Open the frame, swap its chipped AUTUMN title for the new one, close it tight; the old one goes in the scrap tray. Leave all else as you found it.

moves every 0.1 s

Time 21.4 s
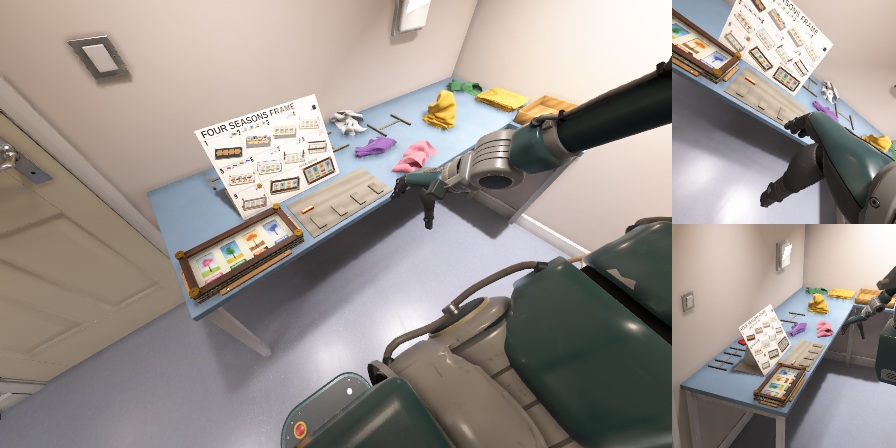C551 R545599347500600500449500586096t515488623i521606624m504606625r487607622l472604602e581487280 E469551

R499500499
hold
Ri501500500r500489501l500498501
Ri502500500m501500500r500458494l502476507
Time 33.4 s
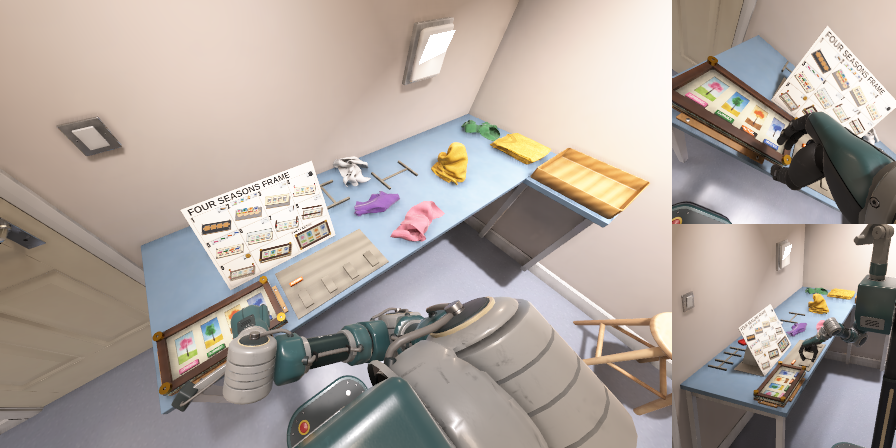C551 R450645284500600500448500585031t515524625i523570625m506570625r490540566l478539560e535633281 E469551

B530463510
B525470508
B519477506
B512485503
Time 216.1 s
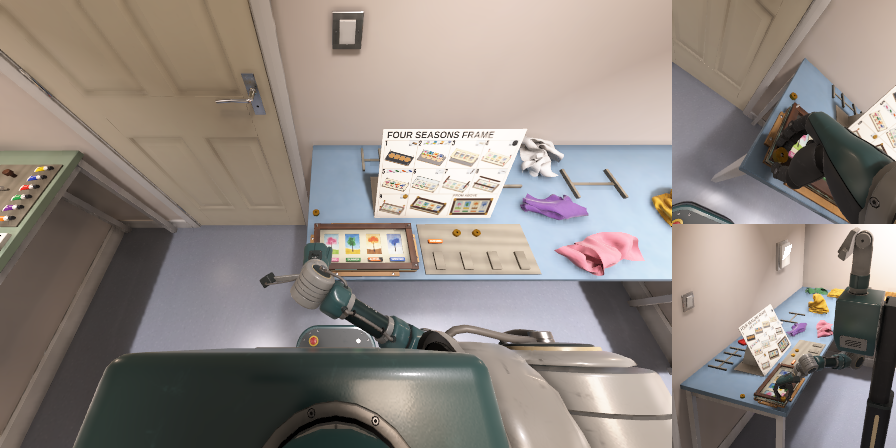C562 R482664304500600499497501600023t515528624i524565625m506566625r490540566l479539560e555633241 E500562

R500500499501483500500t500501500i500501500m500499500e523494513
R499500499500472500500t501508498i499498499m500497498r500501498l500500498
R500500499500460500500t501515495i499494498m500493497r500500497l500500497
R500500498500451500500t501508497i499497499m500496498l501500497
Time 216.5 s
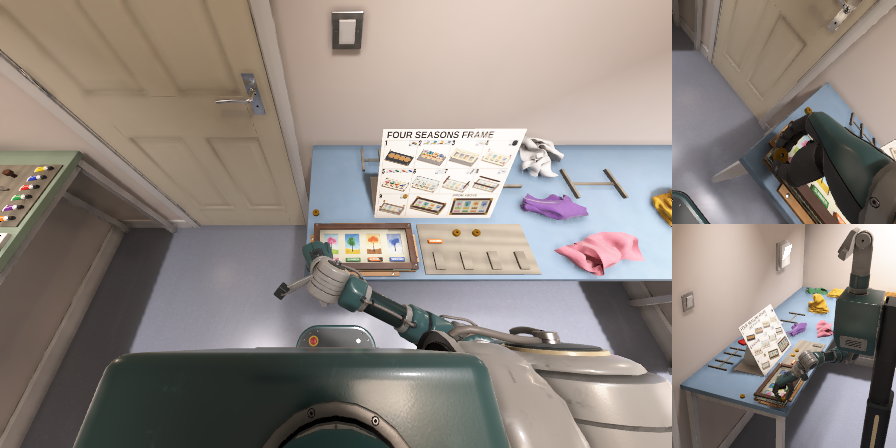C562 R482664304500600500458500591018t516531623i523564624m506565624r490540564l479539558e568628250 E500562

R499500498500448500500t500509497i500497499m500495498r500500497l501500497
R499500498500448500500t500511497i499495499m500494498r500500497
R500500498499447500500t500514496i499494499m500493498l500500498
R500500498499447500500t501516495i499494498m500492497r500500497l500500498
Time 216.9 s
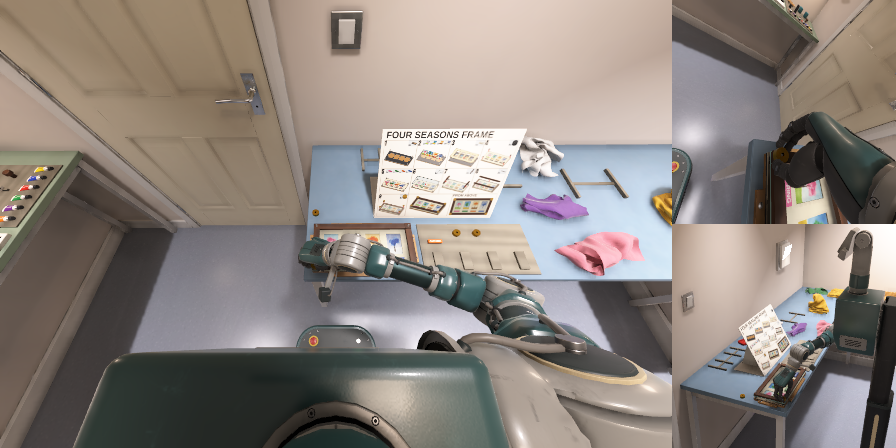C562 R482664304501600501410500543017t516532623i523563624m506565624r490540561l479539555e583614272 E500562

R500500499499448500500t502518494i499493498m500490497l500500498
R500500499499448500500t502519493i499492497m500490496r500501497l500501498
R500501499499448500500t501521492i499491497m500488496l500501498
R500501499499447500500
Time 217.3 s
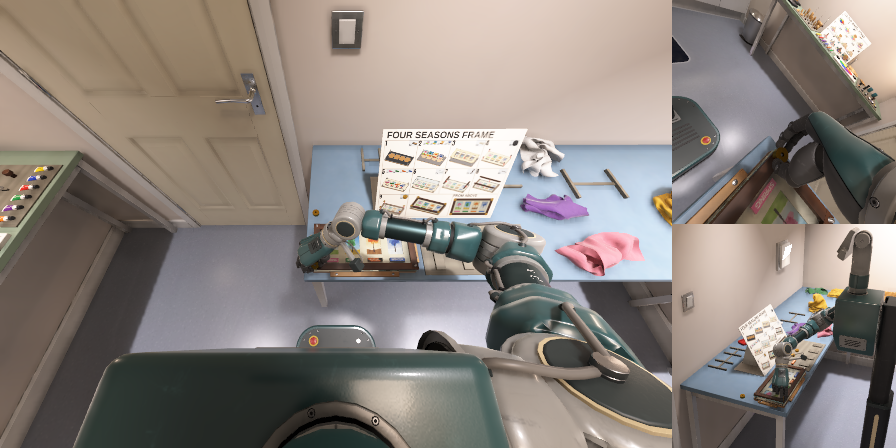C562 R483664304500600500409500458015t516532623i523562624m506564624r491541558l479540552e579601292 E500562

R500501499500447500500m500489496r499501499l500501499
R500501499500447499500
R499501499500447499500
R499501499500447499500r500501499l500501499
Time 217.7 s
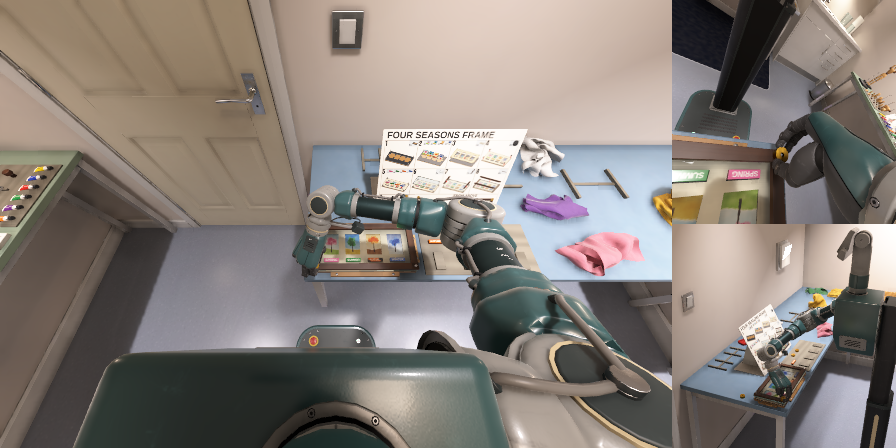C562 R483664305499600500466500406015t516532623i524562624m506564624r490541557l478541551e562597304 E500562

R499501499500448499500t500518494i499492498m500490497
R499501499500448498500t500521493i498491498m500489496r500502499
R498501499501447499500
R498502499501449499500t500520493i498492498m500490496e462487509
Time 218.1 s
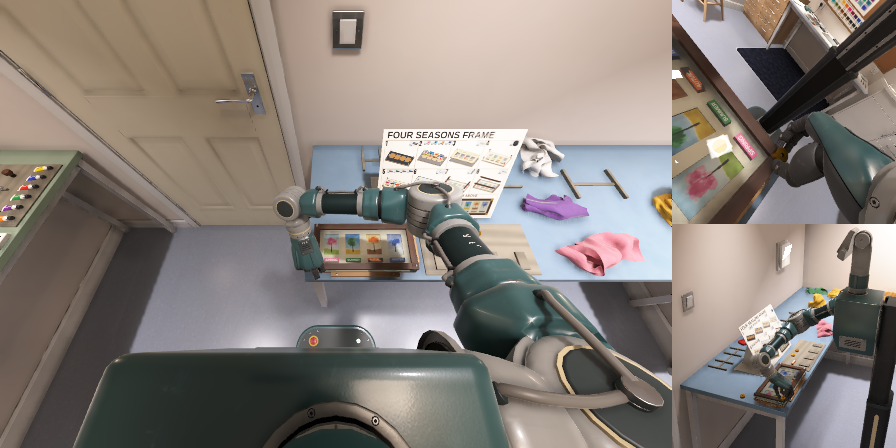C562 R483664305499600499543500410015t516532624i523562625m506563624r490543556l478542551e544593311 E500562

R498502499501460499500t500518494i499493498m500492497
R498502499501474499500t499515495i499495498m500493498
R499502499500487500500t499513496i499496498m500494498
Rt499511496m500495498
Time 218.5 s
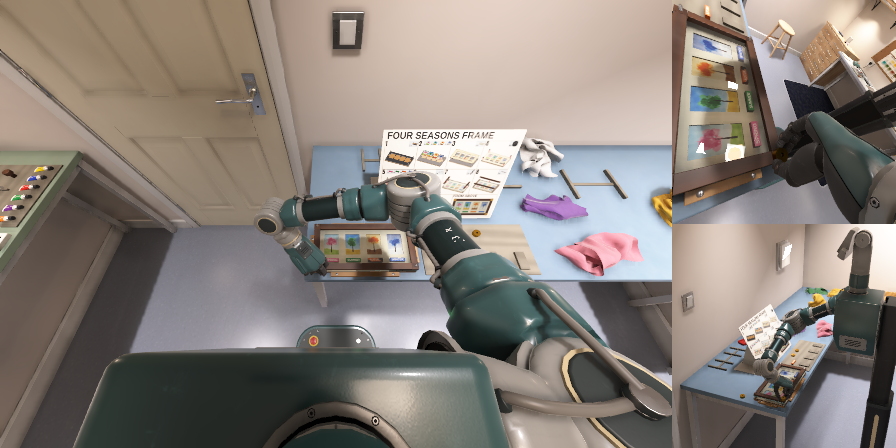C562 R483664305500600499577499436016t516532624i523562625m506564625r490543556l478542551e536590313 E500562

Rt499512496m500494498
Rt499518494i499493498m500491497
Rt500515495i499494498m500492497
R499501499501502500500t500505499i500498500m500498500
R499501499501505500500t500499500i500501500m500501500
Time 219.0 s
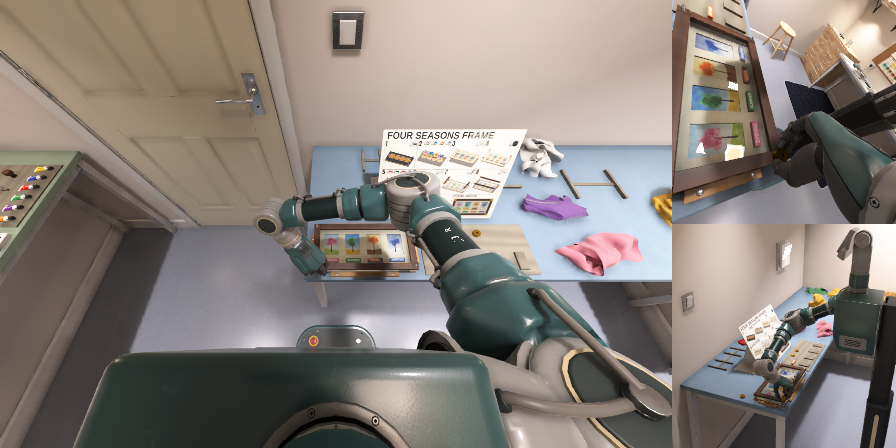C562 R483664305500600499577499436016t516532623i524562624m506564625r490543556l478542551e536590313 E500562

R500502499501514500500t500498500i500502500m500502500
R500502499501525500500t500498500i500502500m500502500
R500501498501539501500t500498500i500503500m500502500
R500500498500549501500e535511492
